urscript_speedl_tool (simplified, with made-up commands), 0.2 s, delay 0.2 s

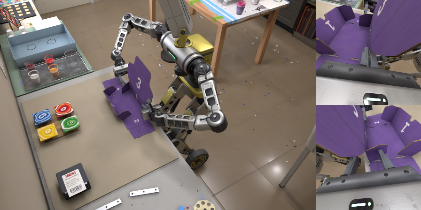R -181 1139 1270, 41 45 -80, -88 -4 -47, 58. L -76 1140 1075, -44 39 81, 89 4 46, 3. Base. Camera 1196, 0 72 69, 100 0 0

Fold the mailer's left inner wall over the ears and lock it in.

right: speedl(in_tool([-0.120, 0.075, -0.140, -0.24, -0.97, 0.44]), a=5)
right: rq_move(93)
left: speedl(in_tool([0.000, 0.000, 0.000, 0.00, 0.00, 0.00]), a=5)
left: rq_move(255)
set_base([0.000, 0.000, 0.00])
